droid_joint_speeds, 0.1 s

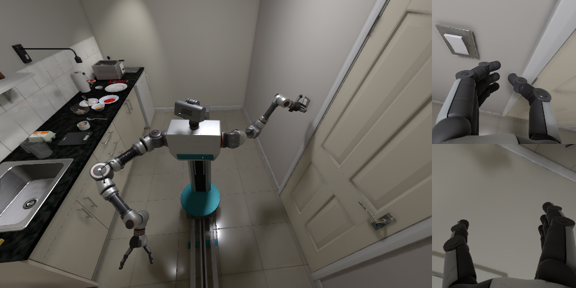R joints 89 44 -112 94 -149 47 144, 710 -283 805, 77 -2 -64, -30 87 -39, 126, tips 0 -76 145, 23 74 146, 0 74 146, -23 74 147. L joints 122 146 -33 91 -145 85 -93, -259 874 1207, -20 90 -39, 97 23 2, 14, tips 0 16 145, 23 -15 147, 0 -15 147, -23 -15 147. Torso joints 633. Base. Camera 932 124 1910, -73 2 -68, 0 100 3

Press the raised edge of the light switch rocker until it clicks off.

[0.00, 0.02, 0.00, 0.02, -0.02, 0.00, 0.01, 0.00, 0.000, 0.000, 0.000, 0.000, 0.000, 0.000, 0.000, 0.000, 0.000, 0.000, 0.000, 0.000, -0.07, -0.13, 0.54, -0.60, -0.20, -0.07, -0.62, 0.89, 0.000, 0.000, 0.000, 0.000, 0.000, 0.000, 0.000, 0.000, 0.000, 0.000, 0.000, 0.000, 0.003, 0.000, 0.000, 0.00]
